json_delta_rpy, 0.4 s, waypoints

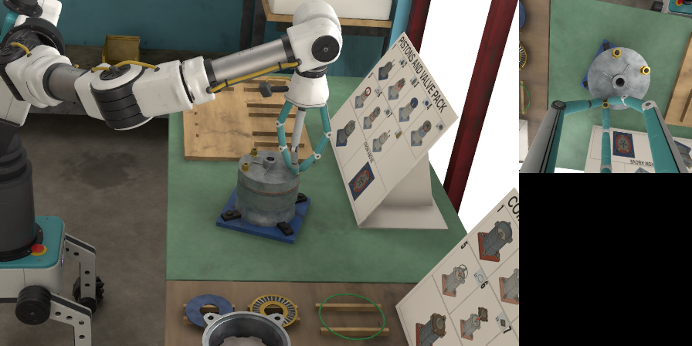R 662 -493 128, 0 0 -100, 39 92 0, 11, tips 0 -12 199, 12 4 199, -9 7 199. Base. Camera 352 -1747 908, 16 83 -53, 99 -13 9

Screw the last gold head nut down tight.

{"arm": {"position": {"x": -0.4, "y": -0.1, "z": -0.4}, "rotation": {"roll": 0.0, "pitch": 0.0, "yaw": -0.1}, "grip": 0.11, "thumb": {"thumb_x": 0.0, "thumb_y": -3.8, "thumb_z": 0.0}, "index": {"index_x": 3.2, "index_y": 2.1, "index_z": 0.0}, "middle": {"middle_x": -4.1, "middle_y": 1.5, "middle_z": 0.0}}, "base": {"forward": 0.1, "left": -0.2, "turn_left": 0.0}}
